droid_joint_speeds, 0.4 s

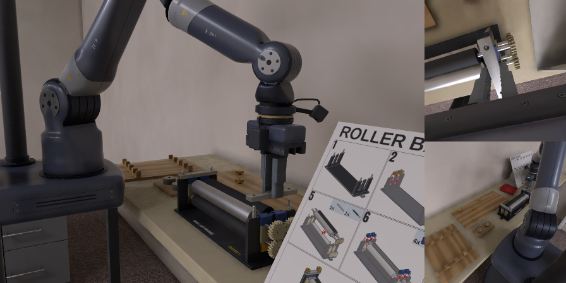R joints 59 46 72 0 62 -59, 327 -451 135, 0 0 -100, 0 -100 0, 17. Torso joints 496. Base. Camera -94 -979 337, 48 86 -17, 87 -49 0

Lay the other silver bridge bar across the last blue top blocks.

[0.00, 0.00, 0.00, 0.00, 0.00, 0.00, 0.92, 0.000, 0.000, 0.000, 0.000]
